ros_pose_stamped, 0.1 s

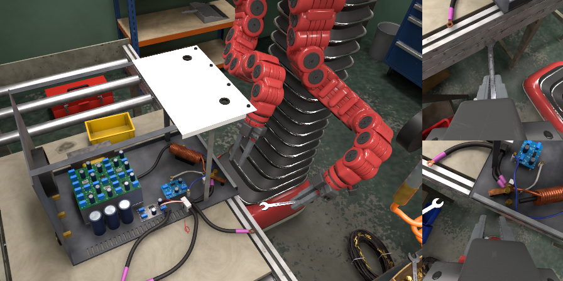R 390 291 83, 41 14 -90, 34 -94 1, 24. L 291 481 26, 53 -26 -81, -43 -90 0, 9. Camera 856 863 916, -37 -59 -72, -87 48 6
right_pose: {position: {x: 0.3904, y: 0.2906, z: 0.0832}, orientation: {x: -0.960, y: -0.169, z: -0.221, w: 0.033}}
right_gripper: {position: 0.0242}
left_pose: {position: {x: 0.2909, y: 0.4808, z: 0.0263}, orientation: {x: 0.928, y: -0.209, z: 0.302, w: 0.069}}
left_gripper: {position: 0.0093}

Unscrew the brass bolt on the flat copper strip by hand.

right_pose: {position: {x: 0.3906, y: 0.2909, z: 0.0793}, orientation: {x: -0.960, y: -0.168, z: -0.220, w: 0.032}}
left_pose: {position: {x: 0.2910, y: 0.4809, z: 0.0222}, orientation: {x: 0.927, y: -0.209, z: 0.303, w: 0.070}}
left_gripper: {position: 0.0000}
